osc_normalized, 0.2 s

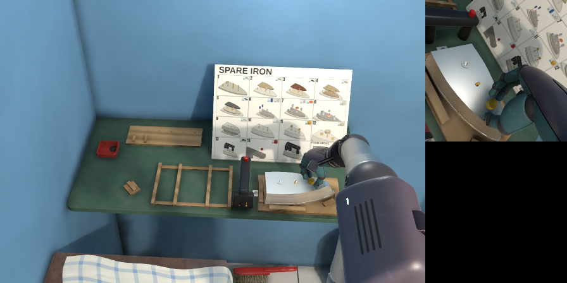R 389 -275 921, -1 0 -100, 97 -23 -1, 26, tips 15 26 124, 24 67 125, 7 67 125, -10 40 66, -22 39 59. Base. Camera -202 623 2014, 56 -48 -67, -66 -75 0

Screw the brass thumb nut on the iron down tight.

[0.006, -0.004, -0.004, -0.001, -0.003, 0.604, 0.44, 0.000, 0.000, 0.000, 0.000, 0.000, 0.000, 0.000, 0.000, 0.000, 0.000, 0.000, 0.000, 0.000, 0.000, 0.000, 0.000, 0.000, 0.000]
